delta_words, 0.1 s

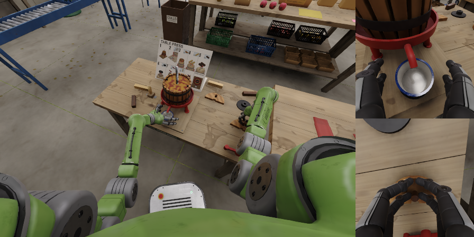R 447 732 438, 0 100 0, 84 0 -54, 3, tips 18 -10 146, 18 9 146, -18 15 146, -18 -15 146. L -66 702 477, 56 60 58, 72 0 -69, 126, tips 18 74 146, 18 -74 146, -18 -73 147, -18 74 147. Base. Camera 765, 0 84 54, 100 0 0

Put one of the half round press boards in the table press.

R down 2 tipaway 0 close 3t500504500i500495500m500500500r500499500 L right 0t500499501i500500500m500500500r500500500 B500500500
